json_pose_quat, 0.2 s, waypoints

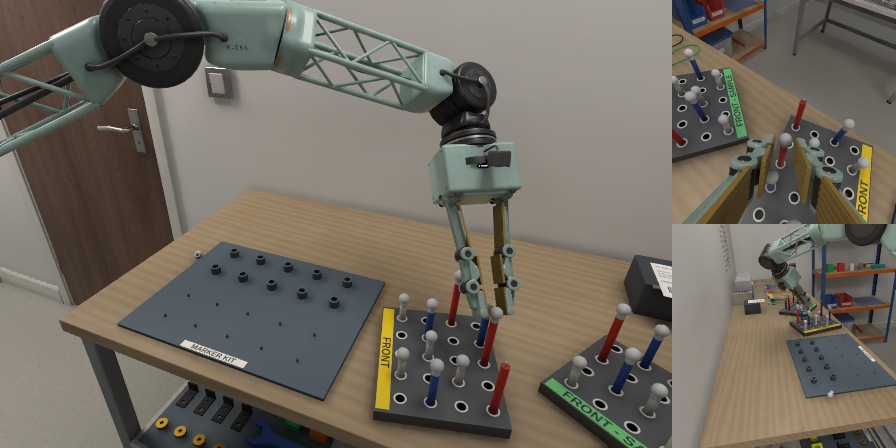R 1034 -306 136, -14 -63 -76, -98 21 -1, 28. Base. Camera 639 -702 547, 30 82 -48, 94 -33 1
{"arm": {"position": [1.034, -0.306, 0.136], "rotation": [0.267, 0.587, -0.732, 0.218], "gripper": 0.028}, "base": [0.000, 0.000, 0.000]}

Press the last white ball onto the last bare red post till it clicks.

{"arm": {"position": [1.034, -0.305, 0.140], "rotation": [0.264, 0.588, -0.733, 0.215], "gripper": 0.033}}
